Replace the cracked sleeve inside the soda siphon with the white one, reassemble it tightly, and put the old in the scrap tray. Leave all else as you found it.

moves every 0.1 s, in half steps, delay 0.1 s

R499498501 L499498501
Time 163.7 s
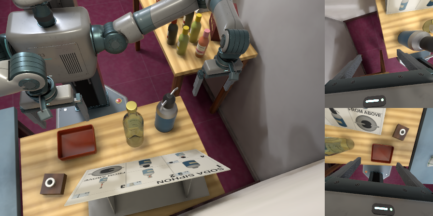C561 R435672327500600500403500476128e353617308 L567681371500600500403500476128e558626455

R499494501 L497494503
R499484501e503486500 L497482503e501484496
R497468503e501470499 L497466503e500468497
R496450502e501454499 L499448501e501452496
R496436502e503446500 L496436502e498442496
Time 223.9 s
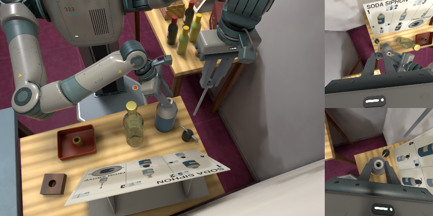C561 R526681357550587494489499401054e416650335 L546623338500600500402500480025e571583414

R478466506499500499513 L442508550
R457452514 L430510563
R436444525499500499530 L423512568e511494527
R414450543500500497500 L422512569e507490525
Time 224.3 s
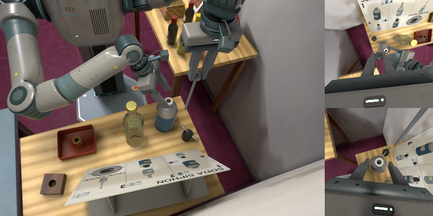C561 R521676358550586494489499401084e414648334 L537624346500600500402500480025e573583418

R399464556501500496522 L426512565
R387478553500500494500 L441510552
R383484544500500494508 L457506537
R378488523500500494500 L477502519
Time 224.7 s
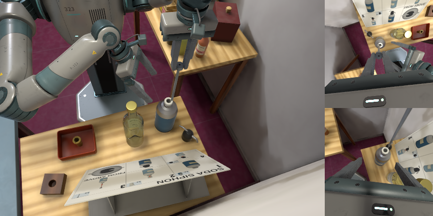C561 R505670366553585493489499401128e405646331 L526627356500600500402500480025e574581422

R377492503501500496500
R378496484501500496500 L496498504
R385498474501500496500
R407498473 L497498503
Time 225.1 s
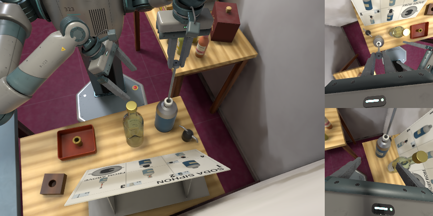C561 R485668366556583493489499401128e387648328 L524627357500600500402500480025e574581423

R434498480501500499500
R464498491
R484500496500500500500
hold
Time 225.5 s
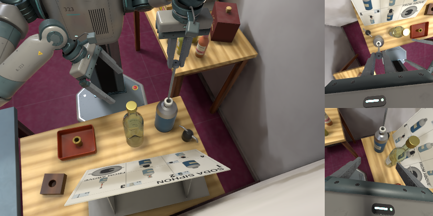C561 R474668363557582494489500401128e372650328 L524627357500600500402500480025e574581423

hold
hold
L497508503
R497498503 L497518503
L499534501
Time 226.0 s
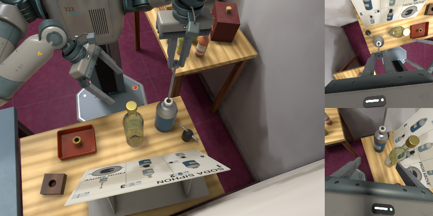C561 R474668363557582493489500401128e371650328 L524627357500600500402500480025e574581423

L499546501
L499568501e517528494
L499588501e520534494
L499608501e522544491
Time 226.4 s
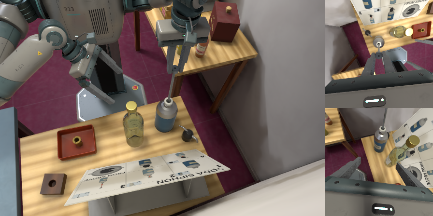C561 R474668363557582493489500401128e371650328 L524635357500600500402500480025e576584422

L499622501e524552486
L499630501e524556484
L497632503e522556482
L497622503e519556480
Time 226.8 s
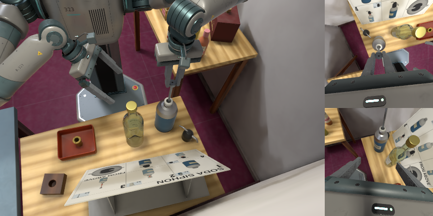C561 R474668363557582493489500401128e371650328 L524655357500600500402500480025e580592421

L497610503e515550481
L497584503e509536484
L497562503e507528487
L497536503
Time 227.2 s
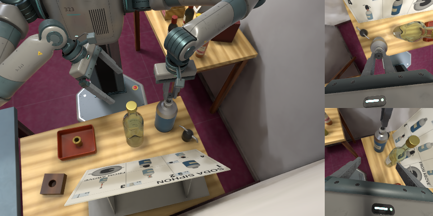C561 R474668363557582493489500401128e371650328 L524675357500600500402500480025e583600418

L497522500
L499510501
hold
hold
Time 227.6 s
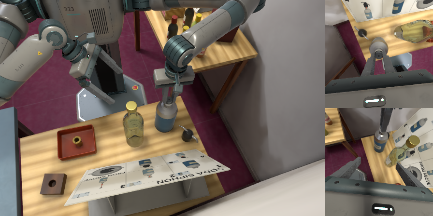C561 R474668363557582493489500401128e371650328 L524680357500600500402500480025e583603417

L497498503500500500527
hold
hold
hold
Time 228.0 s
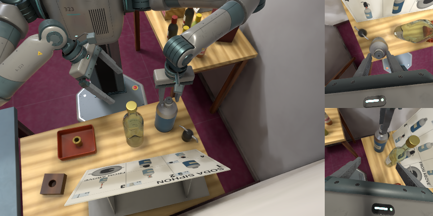C561 R474668363557582493489500401128e371650328 L524680357500600500402500480052e584603417

L497494500
L500476500
L507454496500500500522
L531434482
L554430466500500500510
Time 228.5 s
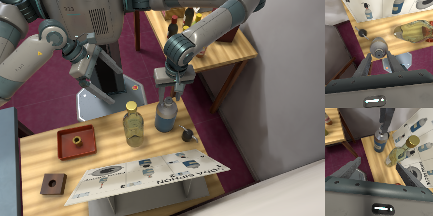C561 R474668363557582493489500401128e371650328 L525677357500600500402500480070e583602418

L578444452
L589472446e503504503
L576522454499502499500
L558566464
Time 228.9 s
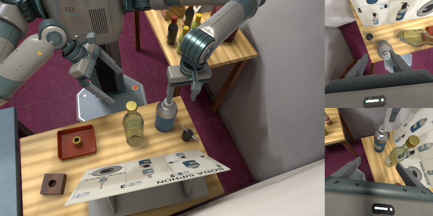C561 R474668363557582493489500401128e371650328 L536668350499600501402499480080e584601420

L539602476
L531618482e511554483
L526624484e508554480
L525624485e506554479
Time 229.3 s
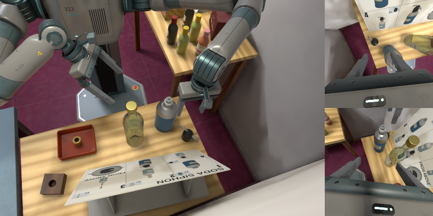C561 R474668363557582493489500401128e371650328 L545682344499600500402500481080e586608418

L524620486e505556477
L521612487e502552477
L517588491
L510560493
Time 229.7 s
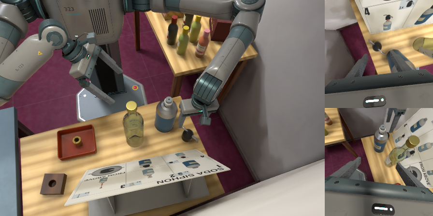C561 R474668363557582493489500401128e371650328 L549703342500600500402500481080e587617415

L506530497
hold
hold
hold
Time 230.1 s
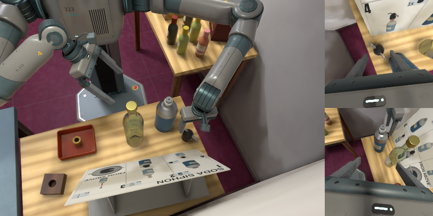C561 R474668363557582493489500401128e371650328 L551711341500600500402500481080e588621414

hold
L497506500
L497520500
L496542502
L497564503
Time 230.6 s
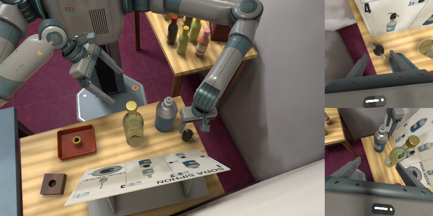C561 R474668363557582493489500401128e371650328 L551712340500600500402500481080e588621414

L497580503
L499586501e494538478
L499576501
L499560501
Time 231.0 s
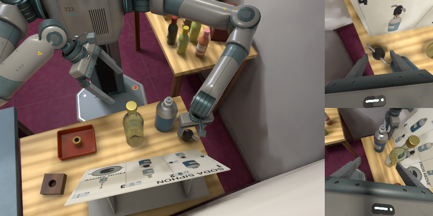C561 R474668363557582493489500401128e371650328 L551725341500600500402500481080e587627412

L497540503
L499524501
hold
L497502500
